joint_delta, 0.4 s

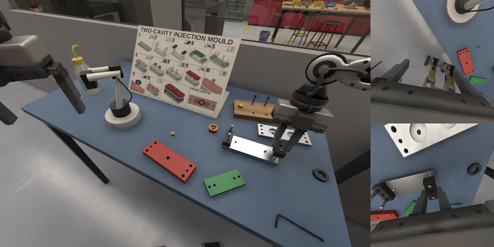R joints 110 69 -117 111 -72 86 67, 351 -297 914, -23 12 -97, -46 -89 0, 25. L joints 120 62 -95 118 -67 103 -111, 350 250 1071, 0 0 -100, 20 -98 0, 110. Torso joints 378. Base. Camera 121 -5 1253, 70 -5 -71, -6 -100 0

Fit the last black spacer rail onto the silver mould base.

R465496490500472460498475 L500500500500500500500500 B500500500
